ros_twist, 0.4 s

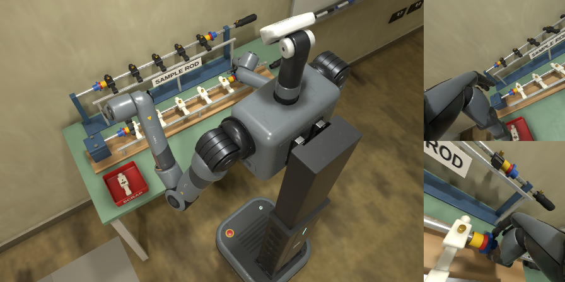R 559 -286 90, 0 -3 -100, 91 -41 1, 10, tips 16 28 123, 25 63 124, 6 45 63, -14 43 56. L 467 336 372, 0 0 -100, -100 0 0, 96, tips 17 13 122, 29 -106 123, 6 -107 125, -18 -107 121. Base. Camera -323 515 1390, 44 -30 -85, -63 -78 -4

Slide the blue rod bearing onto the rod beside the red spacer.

right_twist: {linear: {x: 0.002, y: 0.017, z: -0.001}, angular: {x: 0.00, y: 0.00, z: 0.00}}
right_gripper: {position: 0.000}
right_thumb: {thumb_x: 0.000, thumb_y: 0.000, thumb_z: 0.000}
right_index: {index_x: 0.000, index_y: 0.000, index_z: 0.000}
right_middle: {middle_x: 0.000, middle_y: 0.000, middle_z: 0.000}
right_ring: {ring_x: 0.000, ring_y: 0.000, ring_z: 0.000}
left_twist: {linear: {x: 0.000, y: 0.000, z: 0.000}, angular: {x: 0.00, y: 0.00, z: 0.00}}
left_gripper: {position: 0.096}
left_thumb: {thumb_x: 0.000, thumb_y: 0.000, thumb_z: 0.000}
left_index: {index_x: 0.000, index_y: 0.000, index_z: 0.000}
left_middle: {middle_x: 0.000, middle_y: 0.000, middle_z: 0.000}
left_ring: {ring_x: 0.000, ring_y: 0.000, ring_z: 0.000}
cmd_vel: {linear: {x: 0.000, y: 0.000}, angular: {z: 0.000}}
